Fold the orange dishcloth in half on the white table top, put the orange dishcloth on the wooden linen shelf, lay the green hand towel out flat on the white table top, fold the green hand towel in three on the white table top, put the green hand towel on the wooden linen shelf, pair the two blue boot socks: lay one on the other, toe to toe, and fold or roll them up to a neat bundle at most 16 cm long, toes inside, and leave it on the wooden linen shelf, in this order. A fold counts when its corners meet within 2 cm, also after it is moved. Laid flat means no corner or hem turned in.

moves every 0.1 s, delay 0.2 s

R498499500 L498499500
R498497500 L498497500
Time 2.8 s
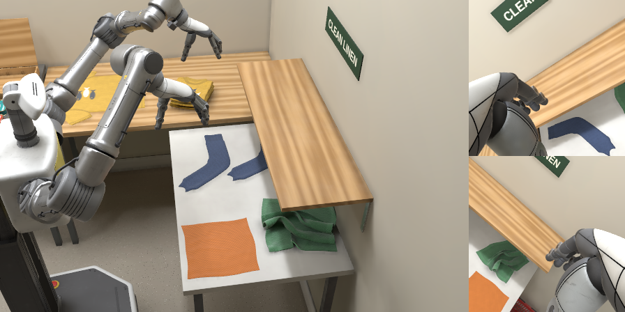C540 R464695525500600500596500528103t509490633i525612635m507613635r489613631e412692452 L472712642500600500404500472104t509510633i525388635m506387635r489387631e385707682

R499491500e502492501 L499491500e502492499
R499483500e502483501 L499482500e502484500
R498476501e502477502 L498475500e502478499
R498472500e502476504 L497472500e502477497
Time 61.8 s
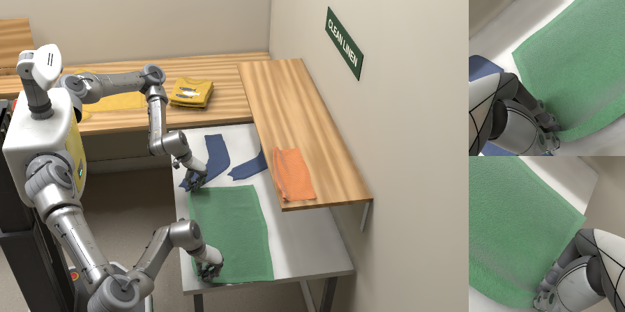C540 R475844512472596496595528514000t516537635i520551634m507552634r489552631e425766433 L459844615472596496405472485000t517459635i527444636m507443636r489449631e414767695

Rt504531488i501487494 L499499500500500500500t503472488
Rt504531488 Lt503472488
Rt504531488 Lt503472488
R499499500t504531488 Lt503472488
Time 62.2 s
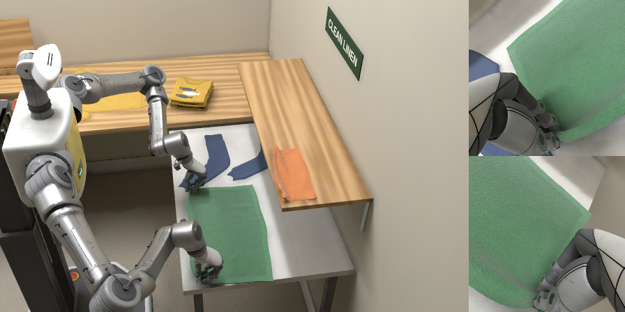C540 R475846512470595495594531514000t516536635i521551634m507552634r489552631e426767434 L458845615470595495406469485000t517459635i527444636m507443636r489449631e414768694

Rt504530488 Lt503473489
Rt502521492i501496498m500502499r500506501 Lt502482493i496509496m499503497r500494501
R499498500t500503497i503513502m500515501r500512501 L498498500t499501498i499492500m499490499r500488500
Rt498490499i502524501m500520501r500523500 Lt498515499i499482499m499486499r500478500
R498497500t498485500i500522501m499517501 L499498500t497518499i500480499m499484499r500483500
Ri500518499m499513500 L499498500t497516500i499484499m500487500r500490500
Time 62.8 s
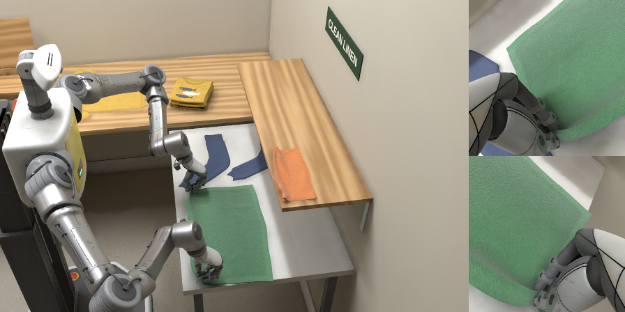C540 R475845512470595495594531514003t517540634i525558636m507561634r489560632e426767434 L458845615470595495406469485004t517459634i526440636m507437635r489441632e414768694

Rt499494500i500507499m500506500r500506500 L498497500t499507500i499494499m500494500r500493500
R499498501i500501499 Lt500501500i499500500
R499497501i500499500
L499498500
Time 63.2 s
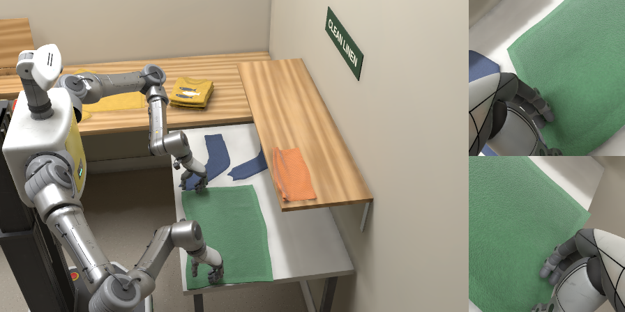C540 R474845512470595495594531514036t514525634i525578635m506576635r489576631e425766433 L458844615470595495406469485037t514476634i525422635m506423635r489425632e414767694

R499496500500499500500 L498496499500501499500
R498487500501496495500e497490494 L494487493500504495500
R500478500503491490500 L492478484500508491500
R511478502504482488500 L497477469499517489500e511496492
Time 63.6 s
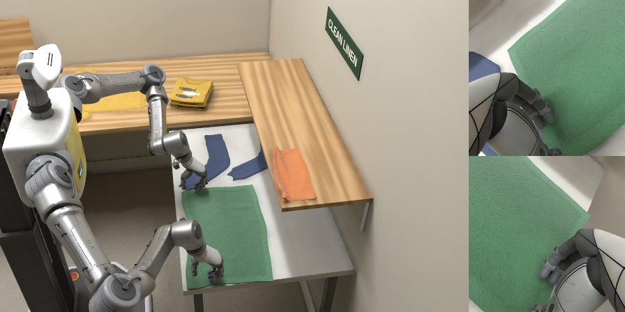C540 R474843512471595495594530516036t514525634i525577635m507576635r489577631e426766433 L457843615471596496405471486036t514475634i525424635m506423635r489423632e414767694

R525483504504474488500 L504481456498525490500e520496483
R534485505504470488500 L508484450498528491500e523497478
R536486505505469488500 L509485449497528491500e522498477
R535486505505469489500 L508484446497529491500e523496476
